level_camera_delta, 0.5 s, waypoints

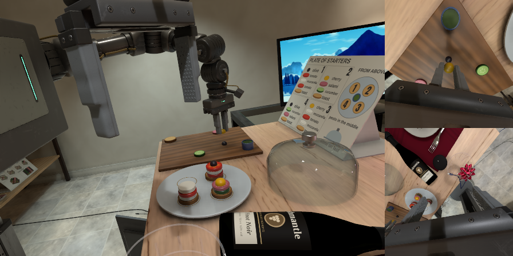R -44 43 236, 0 100 0, -61 0 -80, 110. L 67 276 812, 1 100 0, -79 1 -62, 24. Base. Camera 349, -5 30 95, 99 15 0

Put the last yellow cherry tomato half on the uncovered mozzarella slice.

R500500500 L427483324500500501497 B500500500
